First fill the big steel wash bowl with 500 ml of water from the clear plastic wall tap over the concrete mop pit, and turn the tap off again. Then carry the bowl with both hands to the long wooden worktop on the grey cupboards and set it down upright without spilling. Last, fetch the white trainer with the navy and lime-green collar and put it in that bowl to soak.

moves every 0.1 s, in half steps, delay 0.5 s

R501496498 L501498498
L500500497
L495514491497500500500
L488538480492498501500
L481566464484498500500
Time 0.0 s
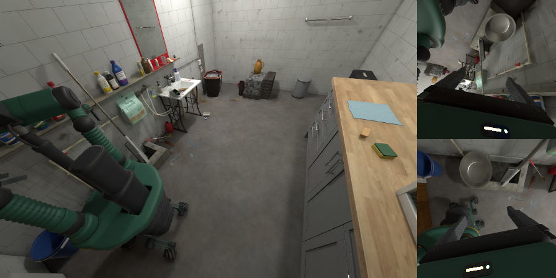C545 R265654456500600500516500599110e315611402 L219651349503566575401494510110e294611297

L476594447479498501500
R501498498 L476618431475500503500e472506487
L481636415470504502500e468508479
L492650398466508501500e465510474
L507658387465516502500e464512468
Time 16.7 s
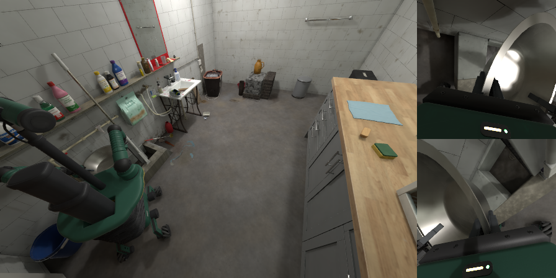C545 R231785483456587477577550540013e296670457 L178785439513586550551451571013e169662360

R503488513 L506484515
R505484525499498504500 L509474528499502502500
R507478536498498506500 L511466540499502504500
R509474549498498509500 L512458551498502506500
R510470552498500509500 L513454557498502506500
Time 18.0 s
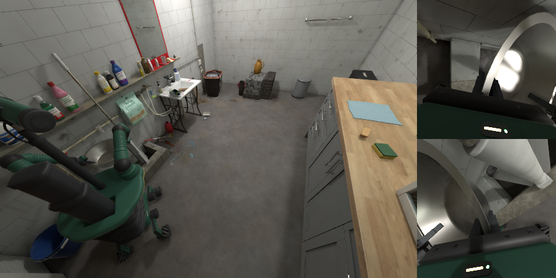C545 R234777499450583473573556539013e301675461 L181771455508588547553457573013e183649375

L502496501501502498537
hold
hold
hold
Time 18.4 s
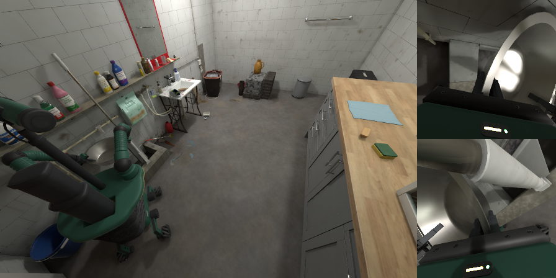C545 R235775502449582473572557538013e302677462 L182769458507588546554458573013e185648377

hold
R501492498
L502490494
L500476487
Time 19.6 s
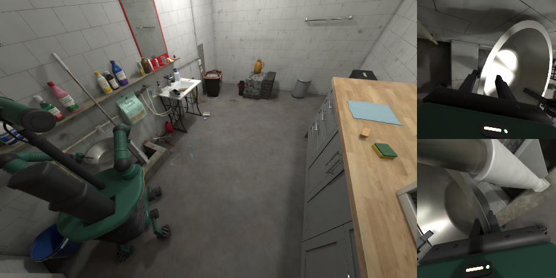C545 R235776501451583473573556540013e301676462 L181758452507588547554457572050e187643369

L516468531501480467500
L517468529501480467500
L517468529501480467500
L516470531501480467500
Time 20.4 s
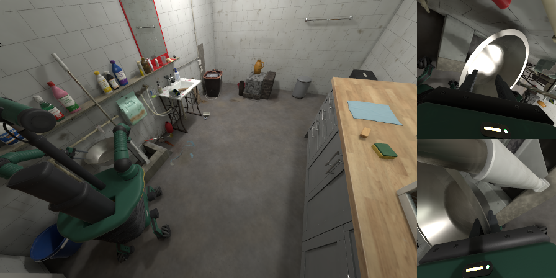C545 R235776501451583474573556540013e301676462 L184739456526583550521445581050e188639359

L516468531501480467500
L516468531501480467500
L515468533501478467500
L515468533501478467500
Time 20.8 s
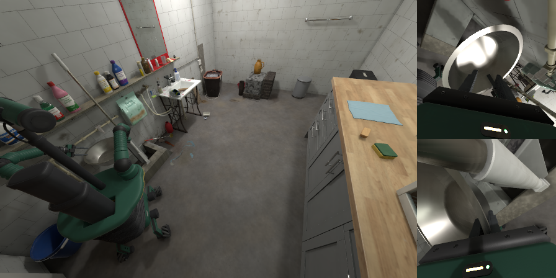C545 R235776501451583474573556540013e301676462 L187733462537575555495443582050e184643360

L513466531502480468500
L513466531502480468500
L513468531501478467500
L513468531501478467500
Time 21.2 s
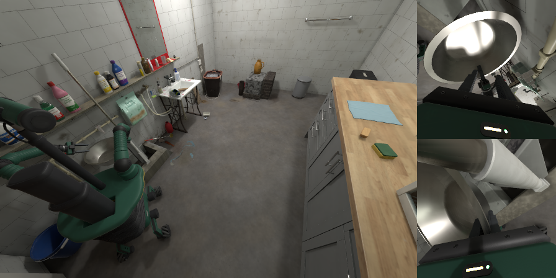C545 R235776501451583474573556540013e301676462 L190727469545566561470447579050e181646361

L513466531502478468500
L512466533502480468500
L510468532501480467500
L512468530501478467500e481526498
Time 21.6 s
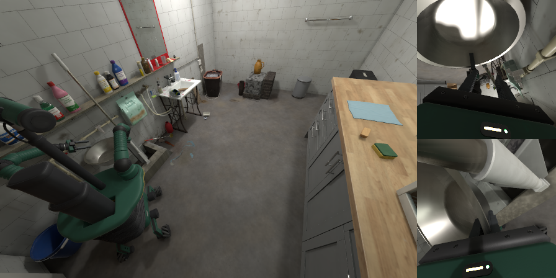C545 R235776501451583474573556540013e301676462 L192721476549554568447457573050e179649362

L509468533502480468500
L501468540503482471500
L491470552500484477500
L478474565501486483500
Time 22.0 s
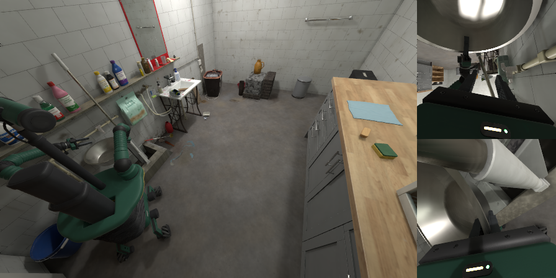C545 R235775501451583474573556540013e301676462 L195715483550543576428472563050e177652362

L471476571501490486500
L465478572502492488500
L470480563501494493500
L478486546501494496500
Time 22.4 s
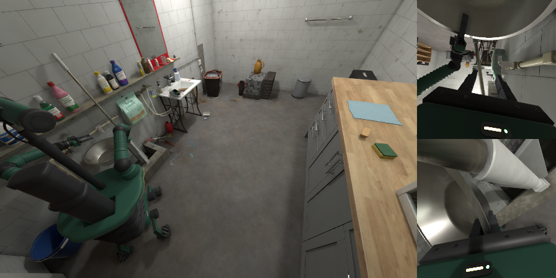C545 R235775501451583474573556540013e301676462 L195710491547532582416489553050e174657363

L487490526
L495494509
hold
hold
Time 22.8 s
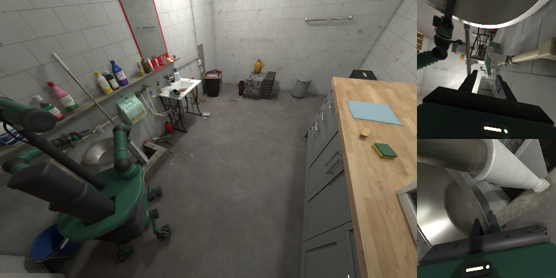C545 R235776501451583474573556540013e301676462 L189705506545527585412498547050e174661374

L501496498500500500500
hold
hold
hold
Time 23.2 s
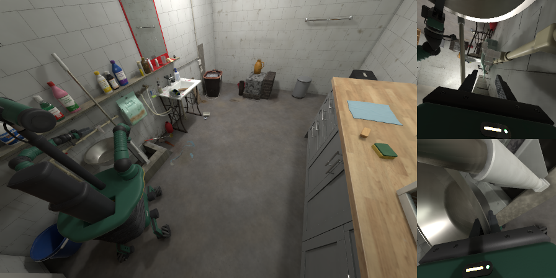C545 R235776501451583474573556540013e301676462 L186704511544526586411499545050e175663380

hold
L504494498
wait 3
L506498505500500500490
L511500514
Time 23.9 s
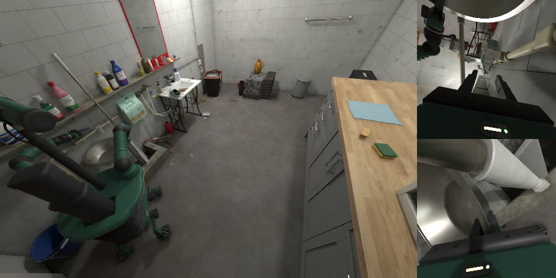C545 R235776501451583474573556540013e301676462 L186704511544526586411499545050e175663380

L517504527
L522508536501500498500
L524510543
L524510543
L524508540
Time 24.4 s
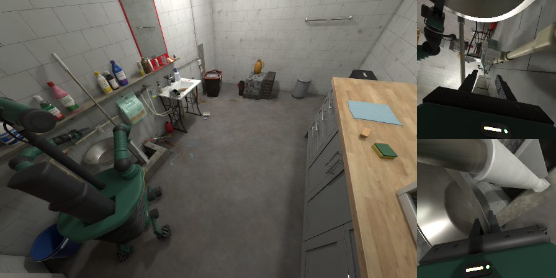C545 R235775501451583474573556540013e301676462 L186704512544526586411499545044e176663380

L522508536
L517504529
L513502519
L507498508
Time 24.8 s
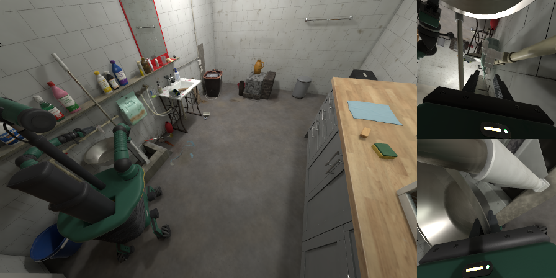C545 R235776501451583474573556540013e301676462 L191707520544526586411500546040e178667389

hold
hold
L503494497500500500460
hold
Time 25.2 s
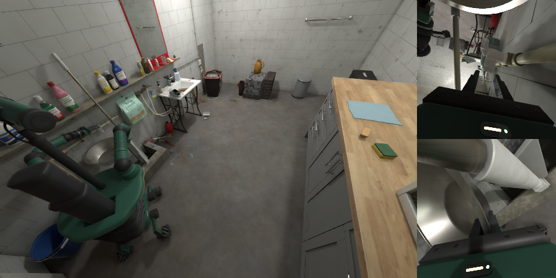C545 R235776501451583474573556540013e301676462 L194709527544526586411500546040e180670394

hold
hold
hold
hold
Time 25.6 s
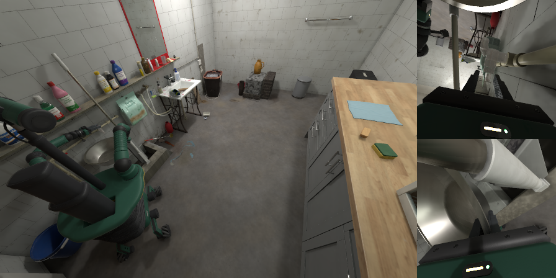C545 R235776501451583474573556540013e301676462 L195709528544526586411500545040e181671395

hold
hold
hold
hold
hold
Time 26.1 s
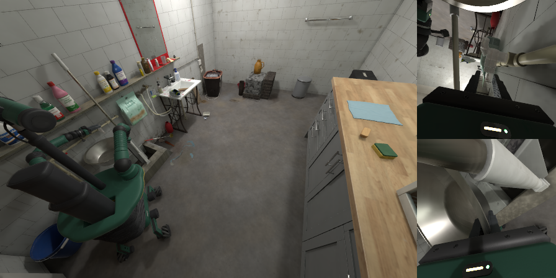C545 R235776501451583474573556540013e301676462 L195709528544526586411500546027e181671395

hold
L503496497500492500500
L501496498500482500500
L501496498500474500500
L501498498500468500500
L503500500500466500500
L504500498500468500500
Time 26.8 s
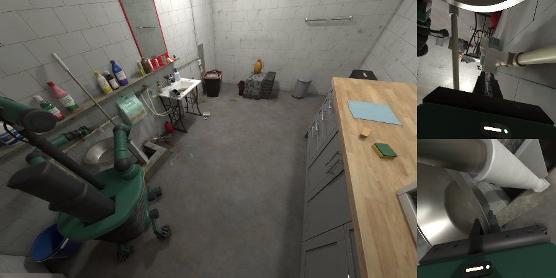C545 R235776502451583474573556540013e301676462 L195709528544526586411500545010e181671395

L505500497500468500500
L505500497500468500500e484588507
L505498497501468498500
L507498498501468498500
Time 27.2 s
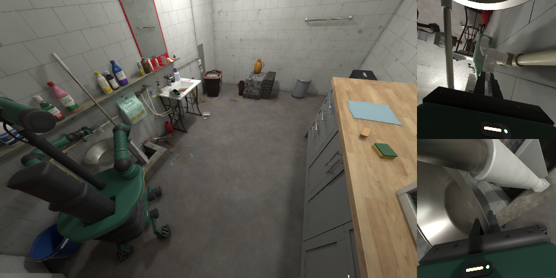C545 R235775501451583474573556540013e301676462 L194709529527526593404500528010e177670390

L507498498500466500500
L507498498500466500500
L507498498500466500500
L507498495500468500500
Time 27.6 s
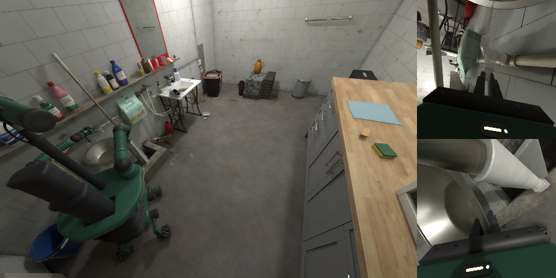C545 R235776502451583473573556540013e301676462 L193709529502526596400500502010e170687387

L508498496500468500500
L508498496500466500500
L508498496500466500500
L508498496500468500500
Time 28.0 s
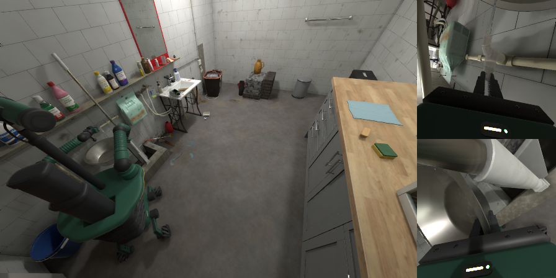C545 R235776502451583474573556540013e301676462 L192709529477526594403500477010e174694394

L511498496500472500500
L511498496500480500500
L513498497500490500500
hold
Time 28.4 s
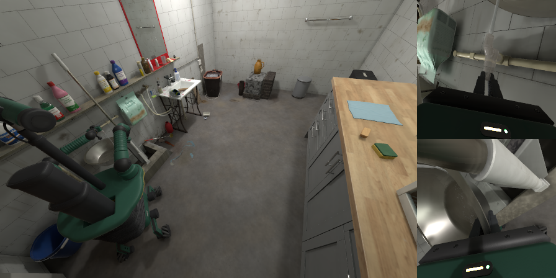C545 R235776501451583474573556540013e301676462 L191709528454526585412500453010e181694404

hold
hold
hold
hold
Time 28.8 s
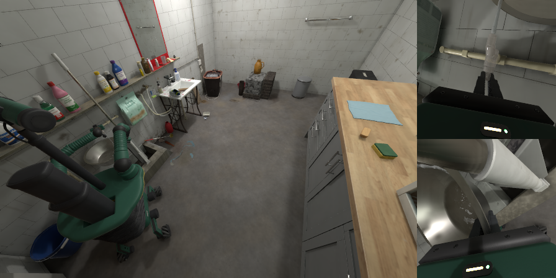C545 R235776501451583474573556540013e301676462 L190709528437526574424500435010e191693412

hold
hold
hold
hold
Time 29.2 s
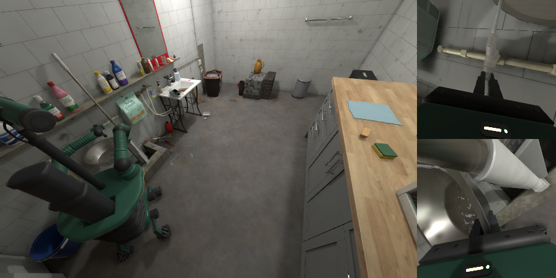C545 R235776501451583474573556540013e301676462 L190709528436526572425500434010e192693413

hold
hold
hold
hold
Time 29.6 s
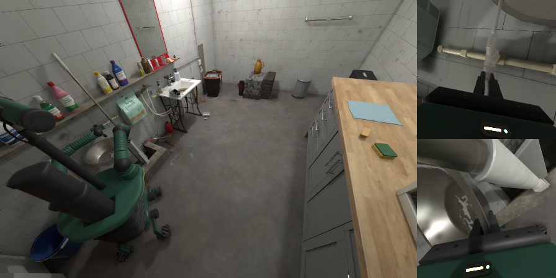C545 R235776501451583474573556540013e301676462 L190709528436526572425500434010e192693413

hold
hold
hold
hold
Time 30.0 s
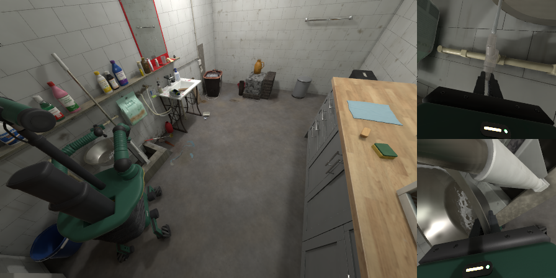C545 R235776502451583474573556540013e301676462 L190709528436526572425500434010e192693413

hold
hold
hold
hold
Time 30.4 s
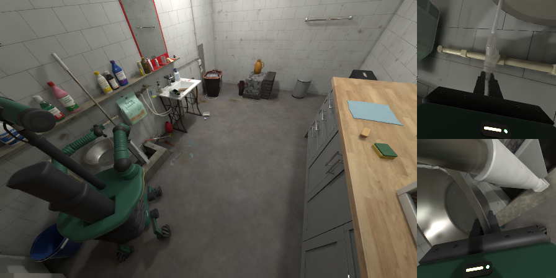C545 R235776502451583474573556540013e301676462 L190709528436526572425500434010e192693413

hold
hold
hold
hold
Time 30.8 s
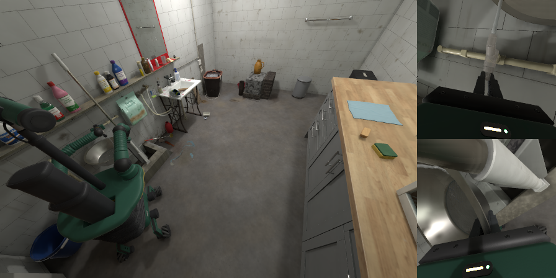C545 R235776501451583474573555540013e301676462 L190709528436526572425500434010e192693413

hold
hold
hold
hold
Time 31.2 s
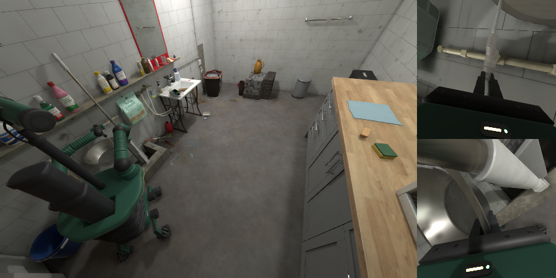C545 R235776502451583474573555540013e301676462 L190709528436526572425500434010e192693413

hold
hold
hold
hold
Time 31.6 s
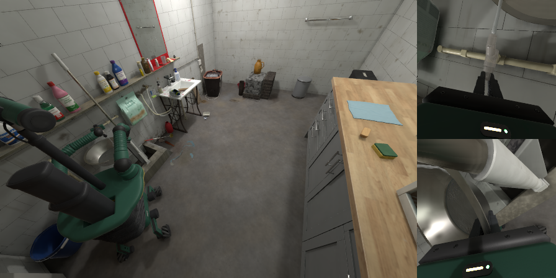C545 R235776502451583474573555540013e301676462 L190709528436526572425500434010e192693413

hold
hold
hold
hold
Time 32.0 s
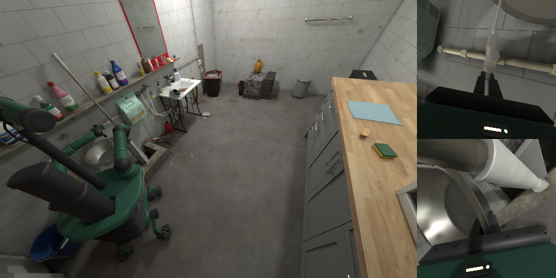C545 R235776502451583474573555540013e301676462 L190709528436526572425500434010e192693413

hold
hold
hold
hold
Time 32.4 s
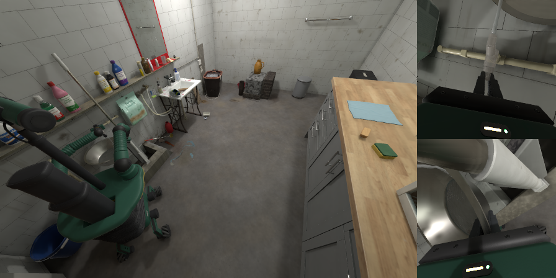C545 R235776502451583474573555540013e301676462 L190709528436526572425500434010e192693413

hold
hold
hold
hold
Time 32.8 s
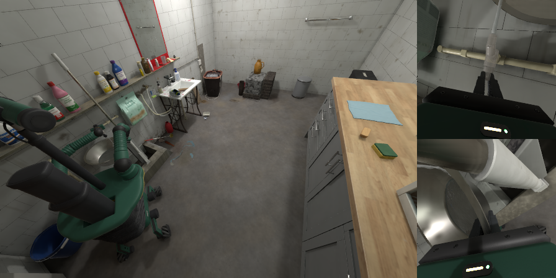C545 R235776502451583474573555540013e301676461 L190709528436526572425500434010e192693413

hold
hold
hold
hold
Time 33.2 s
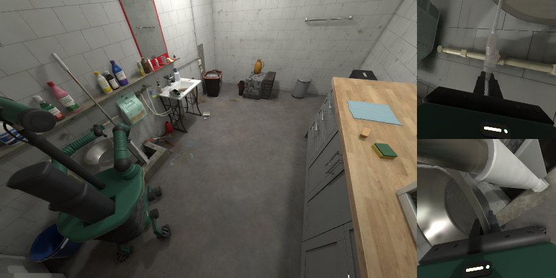C545 R235776502452583474573555540013e301676461 L190709528436526572425500434010e192693413

hold
hold
hold
hold
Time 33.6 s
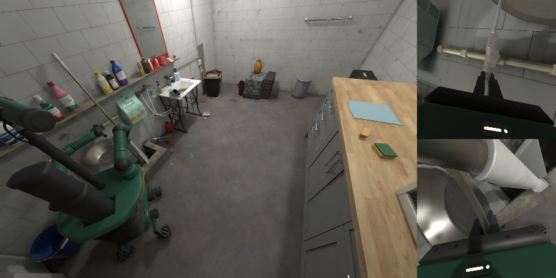C545 R235776502452584474573555540013e301676461 L190709528436526572425500434010e192693413

hold
hold
hold
hold
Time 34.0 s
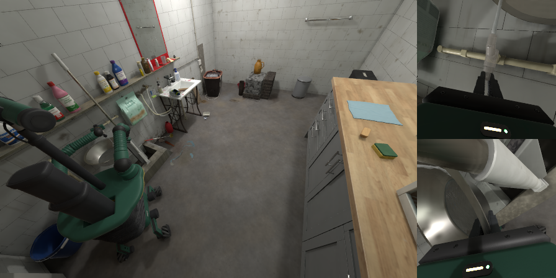C545 R235776502452584474573555540013e301676461 L190709528436526572425500434010e192693413

hold
hold
hold
hold
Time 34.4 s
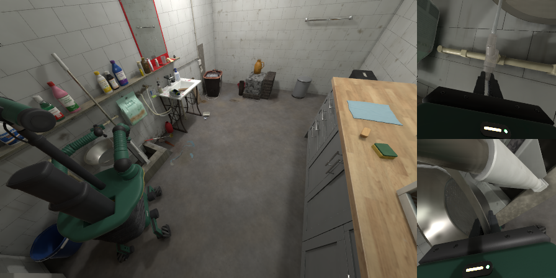C545 R235776502452584474573555540013e301676461 L190709528436526572425500434010e192693413

hold
hold
hold
hold
